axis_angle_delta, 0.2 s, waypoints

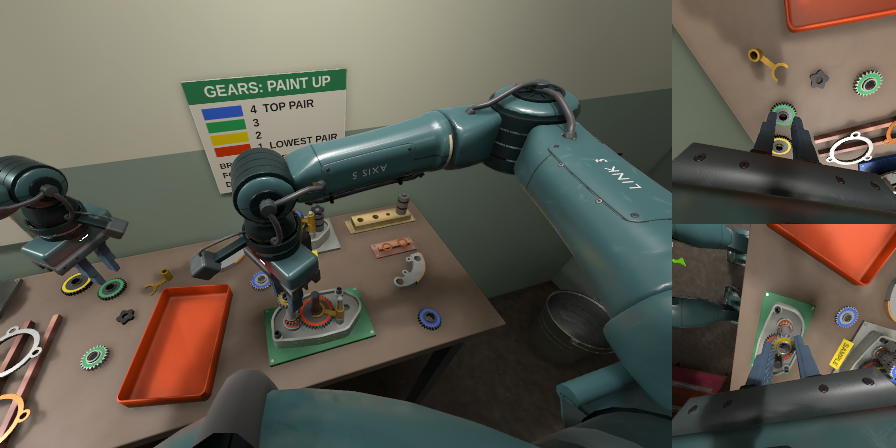R 359 -15 117, 0 0 -100, 87 50 0, 28. L 535 309 69, 5 8 -100, -84 54 0, 21. Base. Camera 109 -22 497, 70 -20 -69, -27 -96 0

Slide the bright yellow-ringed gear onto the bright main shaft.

right position: 0.0 0.0 0.0; rotation: -0.12 0.07 -0.99 0.5; gripper: 0.0
left position: 2.2 4.6 -1.0; rotation: 0.07 -0.06 -1.00 12.6
base: 0.0 0.0 0.0
